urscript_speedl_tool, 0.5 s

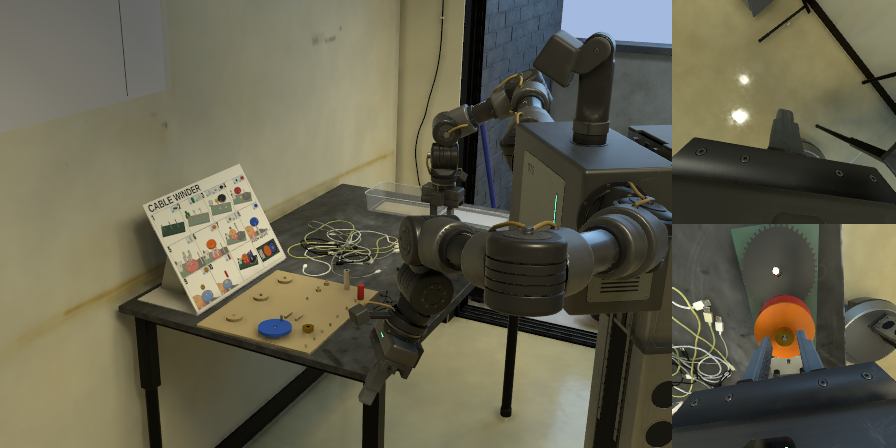R 297 815 2213, 0 100 0, 86 0 -52, 35. L 52 722 1178, -42 91 -5, -12 0 99, 0. Base. Camera 925, 0 34 94, 100 0 0

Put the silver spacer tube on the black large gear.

speedl(in_tool([-0.019, -0.012, -0.026, 0.04, 0.04, -0.74]), a=5) # right
rq_move(190) # right
speedl(in_tool([0.000, 0.000, 0.000, 0.00, 0.00, 0.00]), a=5) # left
rq_move(255) # left
set_base([0.000, 0.000, 0.000])
